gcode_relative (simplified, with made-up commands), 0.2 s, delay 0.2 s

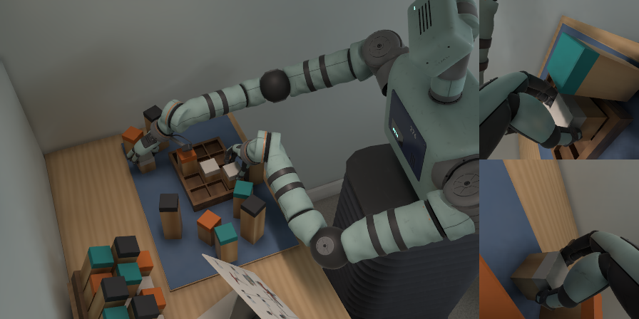R 735 -283 56, 13 -36 -92, 95 32 0, 42, tips 12 11 105, 17 66 105, 3 66 105. L 490 -156 93, 33 8 -94, -22 98 0, 39, tips 14 -14 104, 18 -65 106, 3 -65 105. Base. Camera 641 716 1144, -12 -65 -75, -98 18 1

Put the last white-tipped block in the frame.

T1 G91 G1 X0.0 Y0.0 Z0.0 A0.0 B0.0 C0.0 S25.0
T1 M100 (thumb) 1.0 14.1 -4.7
T1 M100 (index) 0.0 -10.3 -2.7
T1 M100 (middle) -0.1 -4.0 -1.6
T2 G91 G1 X-0.7 Y0.4 Z-4.4 A0.0 B0.0 C0.0 S23.7
